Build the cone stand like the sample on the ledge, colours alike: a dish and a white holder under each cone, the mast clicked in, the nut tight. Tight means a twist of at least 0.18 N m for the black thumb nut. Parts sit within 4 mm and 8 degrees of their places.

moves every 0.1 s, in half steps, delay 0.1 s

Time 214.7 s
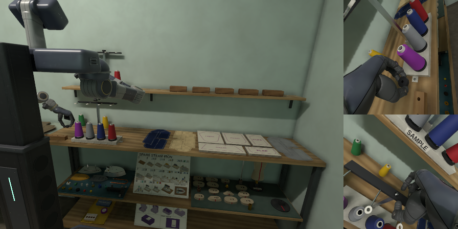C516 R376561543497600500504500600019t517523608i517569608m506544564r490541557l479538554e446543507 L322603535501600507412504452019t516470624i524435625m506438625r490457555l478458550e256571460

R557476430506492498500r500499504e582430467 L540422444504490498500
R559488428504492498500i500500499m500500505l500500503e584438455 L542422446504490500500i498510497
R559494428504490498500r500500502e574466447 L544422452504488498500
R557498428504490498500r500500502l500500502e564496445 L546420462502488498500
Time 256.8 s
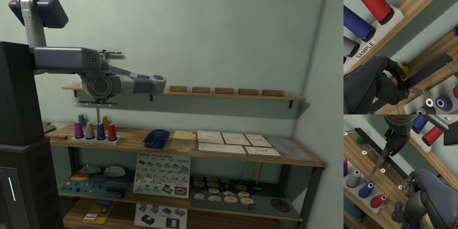C516 R400557514499600508491492599020t517523606i517571607m506543574r490540566l478539560e479526484 L375560546500600501483501401023t515477624i524440625m506438625r490460566l478461560e291507524

Li500505500
Li500505500
Li500505500
Li500505500
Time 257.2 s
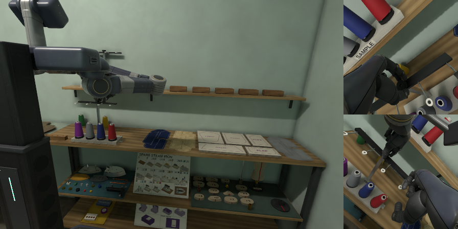C516 R400557514499600508491492599020t517523606i517571607m506543574r490540566l478539560e479525484 L375560546500600501483501401021t515477624i524445625m506436625r490460566l478461560e291507524

Lt500493499i499502499m500503499
Lt501484497i498506497m500507497r500500498l501499498
Lt502477494i497509496m500511496r500500497
Lt501484496i498507497m500508497l501499497
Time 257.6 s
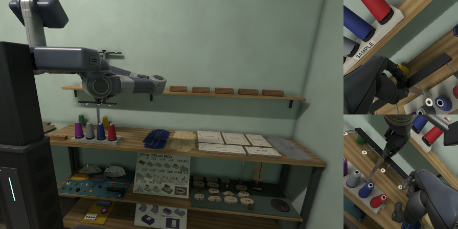C516 R400557514499600508491492599020t517523606i517571607m506543574r490540566l478539560e479525484 L375560546500600501483501401017t515474624i523448625m506438625r490460565l478461559e291507524

Lt501485496m500509497r500500497l501500497
Lr500500497
Ll500500498
Lt501484496i499506498r500500497l500500498
hold
